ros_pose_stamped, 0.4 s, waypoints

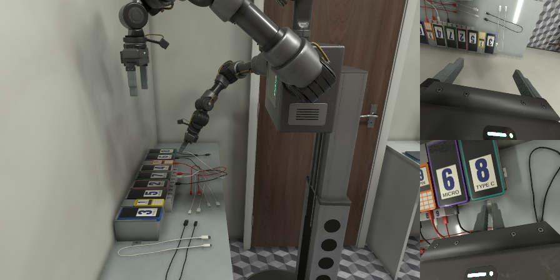R 542 -403 898, 51 4 -86, 7 -100 0, 11. L 571 183 1339, 0 0 -100, 0 100 0, 110. Base. Camera 299 1087 1502, 5 -94 -34, -100 -6 0
right_pose: {position: {x: 0.5416, y: -0.4033, z: 0.8980}, orientation: {x: -0.964, y: -0.035, z: -0.264, w: 0.009}}
right_gripper: {position: 0.0108}
left_pose: {position: {x: 0.5711, y: 0.1827, z: 1.3393}, orientation: {x: 0.000, y: -1.000, z: 0.000, w: 0.001}}
left_gripper: {position: 0.1100}
base: {forward: 0.0000, left: 0.0000, turn_left: 0.000}

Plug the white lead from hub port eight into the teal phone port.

right_pose: {position: {x: 0.5471, y: -0.4033, z: 0.8959}, orientation: {x: -0.964, y: -0.034, z: -0.264, w: 0.009}}
right_gripper: {position: 0.0000}
left_pose: {position: {x: 0.5714, y: 0.1825, z: 1.3392}, orientation: {x: 0.000, y: -1.000, z: 0.000, w: 0.001}}
base: {forward: 0.0002, left: 0.0000, turn_left: 0.001}
